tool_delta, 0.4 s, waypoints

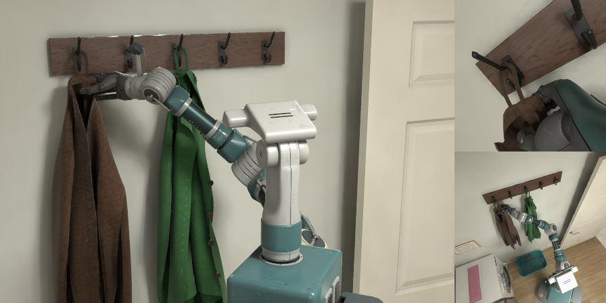R -377 221 1597, -97 24 -7, -11 -15 98, 41, tips 16 27 123, 21 81 125, 4 83 126, -13 91 122, -28 83 110. Camera 1942, 0 24 97, 100 1 0

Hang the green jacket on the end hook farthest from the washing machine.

R498502500500500500555t500464501i501524499m501524500r501516499l500522492
